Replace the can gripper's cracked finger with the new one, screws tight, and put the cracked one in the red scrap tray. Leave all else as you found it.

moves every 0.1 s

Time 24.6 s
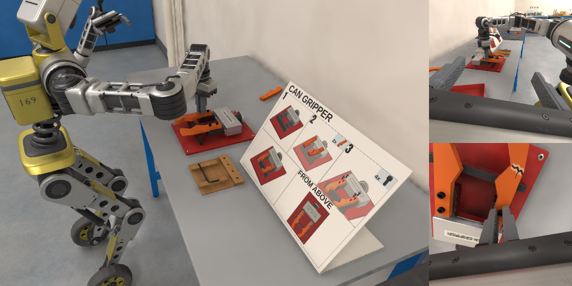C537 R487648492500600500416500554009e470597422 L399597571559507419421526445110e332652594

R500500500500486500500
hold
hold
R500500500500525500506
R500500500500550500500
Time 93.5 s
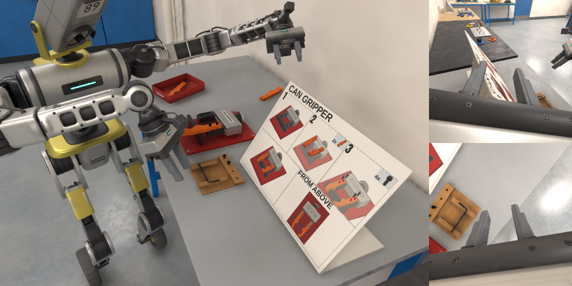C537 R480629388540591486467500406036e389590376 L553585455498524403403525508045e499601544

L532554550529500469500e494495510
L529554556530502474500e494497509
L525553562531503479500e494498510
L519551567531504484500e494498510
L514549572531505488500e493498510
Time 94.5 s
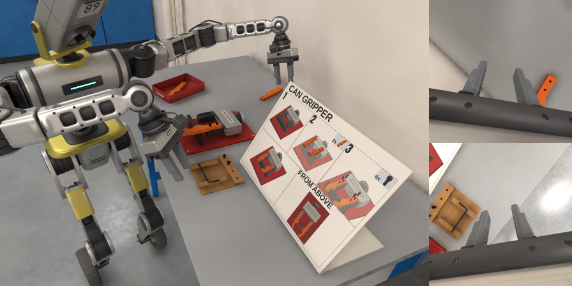C537 R480629388540591486467500406036e389590376 L568635522515593467430534563045e490598555

L486523553518502507500e495499505
L486517545514501506500e496499505
L487513537511501506500e495500504
L488510530510501505500e498499503
L491507522507500504500e499499502
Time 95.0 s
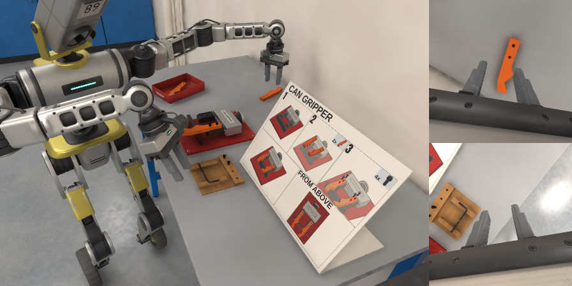C537 R480629388540591486467500406036e389590376 L561645548503600494431507572045e487597557

L493504515505500503500e497501502
L497502508
hold
hold
L500502499500500500495
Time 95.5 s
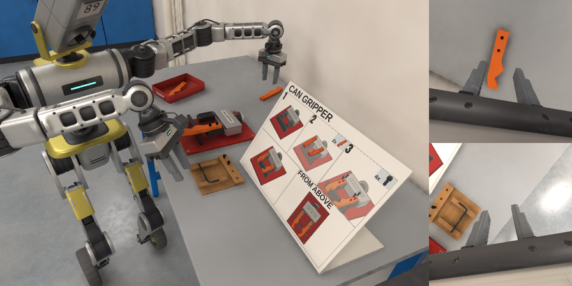C537 R480629388540591486467500406036e389590376 L559647553500600500430500572045e487597558

L499510497500501500500
L499519495500502500500
L499526494500502500500
L499528493500502500500
L500524495
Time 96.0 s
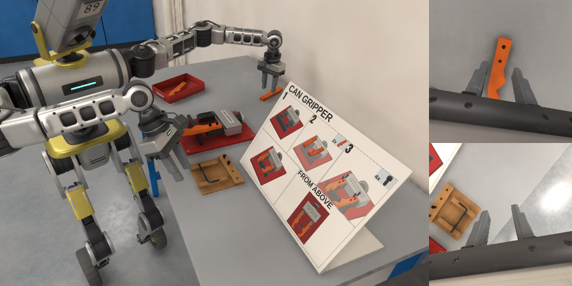C537 R480629388540591486467500406036e389590376 L558657551500600500433500574040e487598558

L500517498
L500511500
L500508500
L500505500
hold
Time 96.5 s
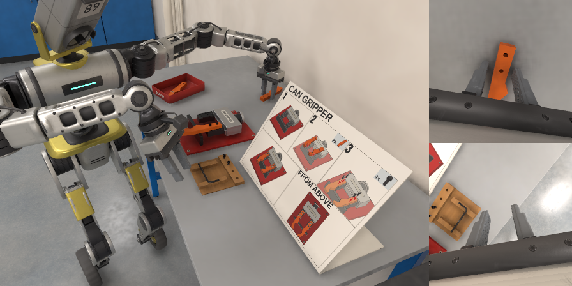C537 R480629388540591486467500406036e389590376 L558663550500600500433500574040e487598558

hold
hold
L500500500500500500460
hold
hold
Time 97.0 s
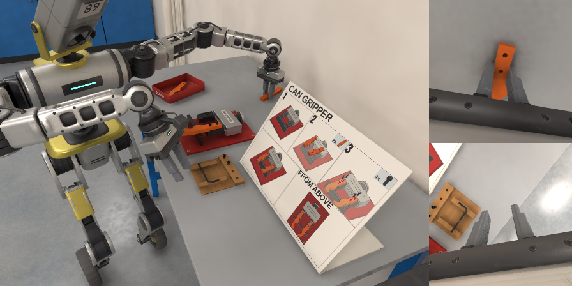C537 R480629388540591486467500406036e389590376 L558664550500600500433500574021e487598558

hold
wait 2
R485500492500503500500 L500495500
R469500483500507500500 L500489500500499500500
R457500475500509500500 L499482500500496500500
R452500472500510501500 L499478499500490500500
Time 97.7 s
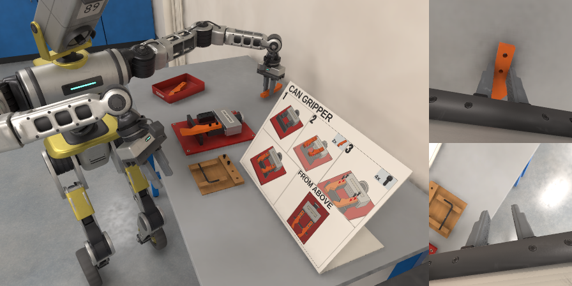C537 R466629380539590482458500409036e379590370 L558658550500600500430500571021e487598558

R450500471500511501500 L497469498500475500500
R449500471500511500500 L492460496501461500500e492497506
R448500471500511500500 L483462492500454500500
R448500471500511500500 L475470487500452500500
R449500471500511500500 L468477484500451500500
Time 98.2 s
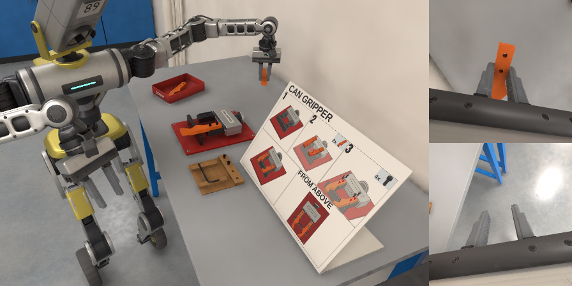C537 R439629365535590474440500420036e353591363 L550641546500600500400500504021e481595562

R449500471500511500500 L463480481500452500500e475494516
R449500472500511500500 L460485480499452500500
R449500472499510500500 L459490479499452501500
R449500471499510500500 L457495479499451501500
R450500472499511500500e455504513 L456499478500451501500e474494511
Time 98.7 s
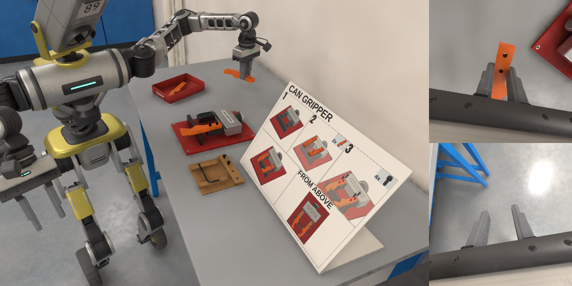C537 R412629349530590467426500433036e327594365 L528635535501600501434501425021e467590570

R457500476499509499500 L456500477499452500500e475495509
R468500482499507499500 L457500477499452500500e476493507
R482500490500504500500 L456500477499452501500e477490505
R494500496 L457501478499453501500e479492504
L464501481499459501500
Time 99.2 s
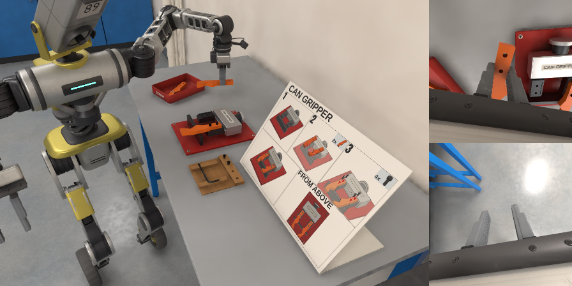C537 R400629343528589464420500440036e315596370 L505635524501600500514500401021e454587574

L472501485499468501500
L484500492500482501500
L495500497
hold
hold
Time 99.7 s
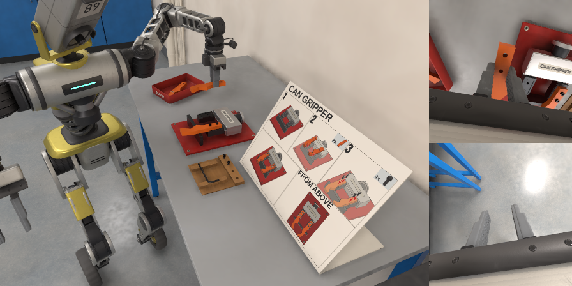C537 R400629343527589464420500440036e315596370 L499635521500600500536500407021e451584574

hold
L500500499
R501500500 B500500501
B500500503
R502500500 L501500499 B500500504
R502500501 L501500498 B499500504
L502500497499501500500 B499500504
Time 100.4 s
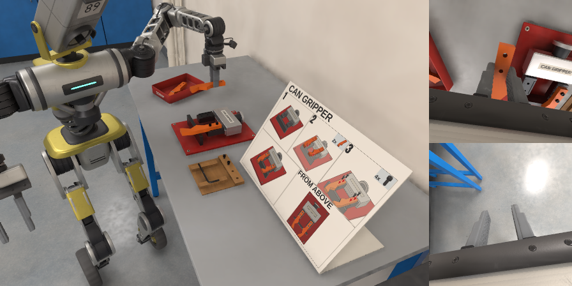C537 R402629343528589464421500439036e317596369 L499635521500600500537500407021e451584574

R501500500500499500500 L501499496 B499500505
R502500500 L502499496500501500500 B500500506
R503500500 L502500495 B499500508
L503500495500501500500 B499500509
R502500501 L502500494 B499500509
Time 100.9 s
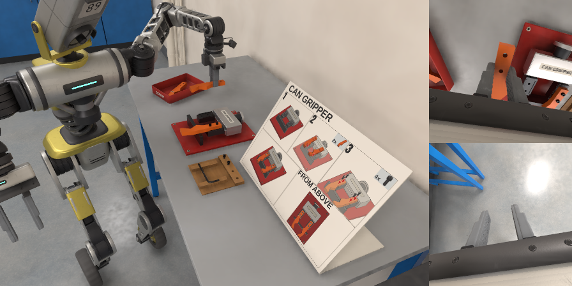C537 R406629344529589465423500436036e320596367 L499635522500600500537500407021e451584576

L503500493500502500500 B499500509
R502500500500499500500 L504500491 B499500510
L504500492500502500500 B499500512
R502500500 L503500491500502500500 B499500513
R502500501 L504500490500502500500 B498500513
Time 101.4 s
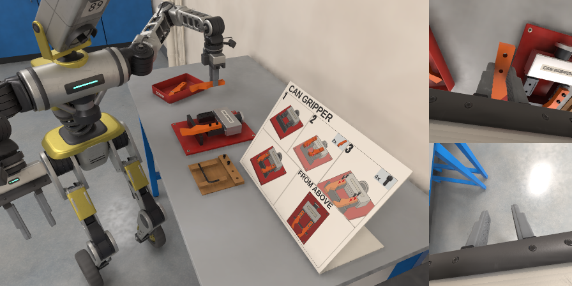C537 R412629346531589467426500432036e325595365 L499635523500600500538500407021e452584578

R502500501 L504500489500503500500 B498500513
L505500489500503500500 B498500514
R502500500500499500500 L505499488500503500500 B499500515
L505500487500503500500 B499500516
R502500500 L506500487499503500500 B498500517
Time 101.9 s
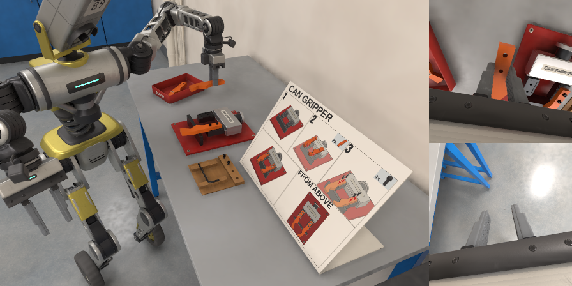C537 R420629349533589469431500428036e331595362 L498635524500600500538500407021e454584580

R502500500 L506500486499503500500 B498500518
R501500501 L506500486500503500500e519507495 B498500518
L506500485500503500500 B498500518
R501500500 L507500484500503500500 B498500519
R501500501500499500500 L507500484500504500500 B498500520
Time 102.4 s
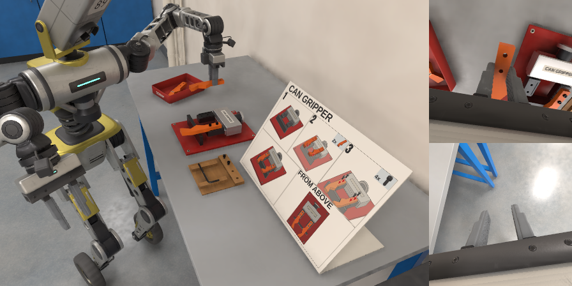C537 R429629352535589471436500423036e340595360 L498635525500600500539500408021e456587583

R502500500 L507500483500504500500 B498500521
L507499483500504500500 B498500521
R501500501 L507500482500504500500 B497500521
L508500482500504500500 B497500521
R501500501 L508500481500504500500 B498500522
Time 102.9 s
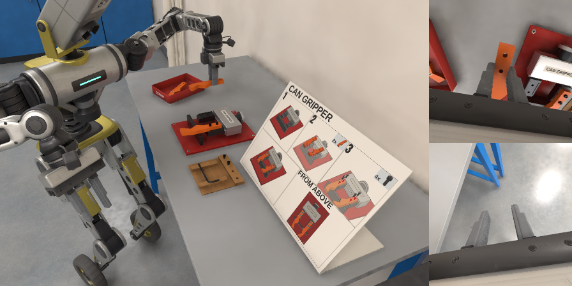C537 R438629358537589474443500418036e349595357 L498635525500600500539500408021e459592585

L508500481500504500500 B498500523
R502500500 L509500481500504500500 B498500524
L508500481500505500500 B497500524
L508500480500505500500 B497500524
L509501479500505500500 B497500524
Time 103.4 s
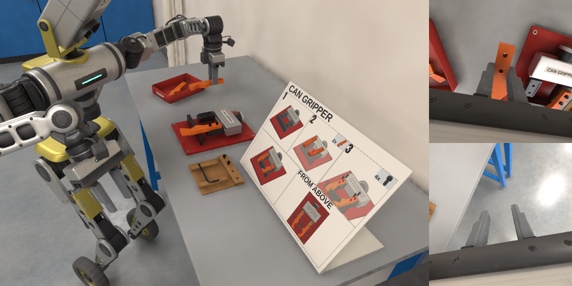C537 R449629364539589477450500413036e360595356 L498635526500600500540500408021e463601585

L509500478499504500500 B498500524
R501500500500499500500 L509500479500504500500e523512483 B497500524
L509500479500505499500e520508483 B497500525
R500500501 L509499478500505499500e521506481 B497500525
L509500478500505500500e520507481 B498499526
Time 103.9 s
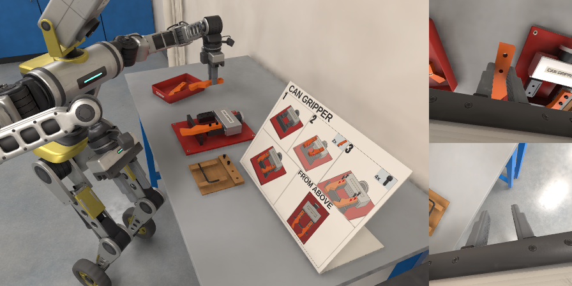C537 R458629372541589481459500409036e370595355 L498635526500600500540500408021e465607584

R501500500 L510500478500505500500e520504480 B497499526
R501500500 L509500478500505500500e517502483 B497500526
R500500501 L509500479500505500500 B497500525
L510500478500505500500 B498500525
L510500477500505500500 B497500526
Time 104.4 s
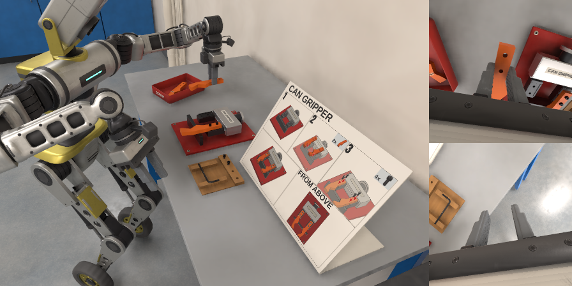C537 R467629381543589485468500405036e382595355 L498635526500600500540500409021e464609583

L510500478499505500500 B497500526
L509500479499505499500e514500483 B497500526
L509500477500505499500e515497482 B497500526
L510500477500505500500 B497500526
L510499477500506500500 B498500525
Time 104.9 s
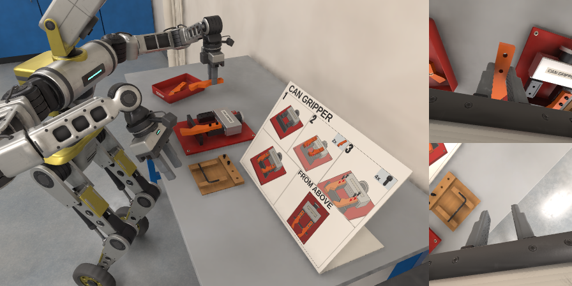C537 R475629389544589489476500403036e393596357 L498635527500600500541500409021e461610582

L510499478500506500500 B498500525
L509500478500505500500 B497500525
L509500478500505500500 B497500525
L509500478500505499500 B497500525
R500500499 L510500478500505500500 B498500524
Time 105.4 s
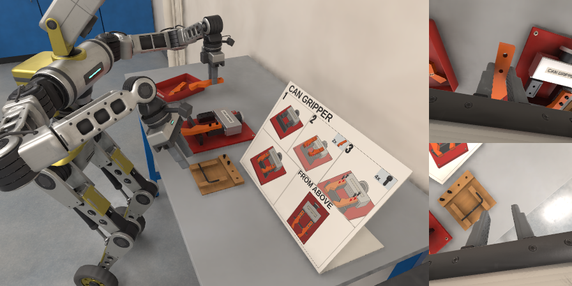C537 R483629400545589494486500401036e403595359 L498635527500600500540500408021e459610579

R499500499 L509500479499505500500 B498500524
L509500479500504500500 B497500524
L509500479500504500500 B497500523
R500500499 L508499479500505500500 B497500523
L509500479500505499500 B498500523
